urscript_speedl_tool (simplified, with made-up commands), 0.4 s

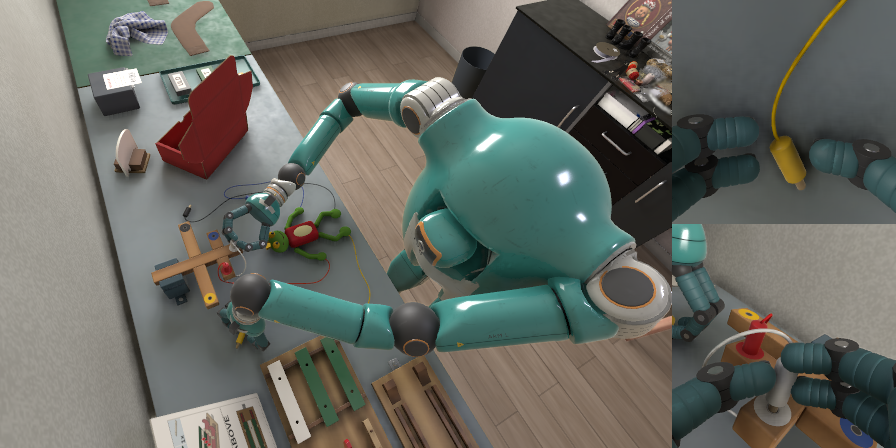R -160 766 409, -53 7 -85, -78 -43 45, 5, tips 0 -13 130, 12 7 130, -12 11 132. L -121 858 227, -16 99 -3, 77 10 -63, 26, tips 0 23 129, 12 -21 131, -12 -21 130. Base. Camera 865, 9 84 53, 99 -11 0

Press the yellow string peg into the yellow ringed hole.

right: speedl(in_tool([-0.004, -0.001, -0.001, 0.00, 0.00, 0.00]), a=5)
right: rq_move(250)
right: set_thumb([0.000, -0.003, 0.001])
right: set_index([0.000, 0.000, 0.000])
right: set_middle([0.000, 0.000, 0.000])
left: speedl(in_tool([0.001, 0.001, 0.002, 0.00, 0.00, 0.00]), a=5)
left: rq_move(203)
left: set_thumb([0.000, -0.005, 0.001])
left: set_index([0.000, 0.003, 0.000])
left: set_middle([0.000, 0.002, 0.001])
set_base([0.000, 0.000, 0.000])
